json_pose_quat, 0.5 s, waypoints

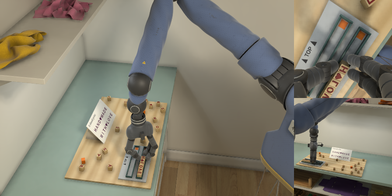R 545 -450 849, -7 5 -100, -99 13 7, 15, tips 0 -20 176, 15 17 177, -15 20 178. Base. Camera 1017 576 1920, -36 -74 -57, -90 43 1
{"arm": {"position": [0.545, -0.450, 0.849], "rotation": [0.010, 0.658, -0.752, -0.041], "gripper": 0.015, "thumb": [0.000, -0.020, 0.176], "index": [0.015, 0.017, 0.177], "middle": [-0.015, 0.020, 0.178]}, "base": [0.000, 0.000, 0.000]}

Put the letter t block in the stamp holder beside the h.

{"arm": {"position": [0.539, -0.475, 0.882], "gripper": 0.022, "thumb": [0.000, -0.023, 0.176], "index": [0.015, 0.021, 0.178], "middle": [-0.015, 0.022, 0.178]}}
